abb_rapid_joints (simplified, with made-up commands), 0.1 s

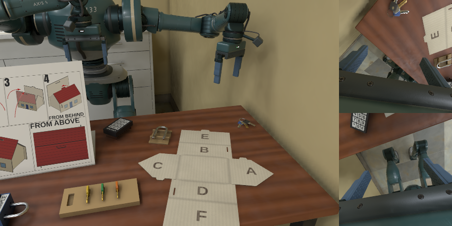R joints 101 5 -79 110 105 -97 107, 283 55 218, 0 0 -100, 0 -100 0, 110. L joints -19 81 36 97 87 -106 43, 346 536 162, 3 -6 -100, 65 -76 7, 110. Torso joints 306. Base. Camera 1201 261 482, -88 7 -47, 9 100 -2
T_ROB_R: MoveAbsJ [101.2,4.7,-79.1,110.2,104.7,-97.0,107.5], v10, fine, tool0;
T_ROB_R: g_MoveTo 110.0;
T_ROB_L: MoveAbsJ [-18.6,81.0,35.9,96.7,86.9,-106.1,43.3], v10, fine, tool0;
T_ROB_L: g_MoveTo 110.0;
Set_torso [305.6];
Set_base [0.0,0.0,0.0];

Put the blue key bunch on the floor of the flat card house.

T_ROB_L: MoveAbsJ [-9.2,79.8,25.5,93.4,84.5,-104.7,50.8], v500, fine, tool0;
Set_base [-0.1,0.0,0.0];
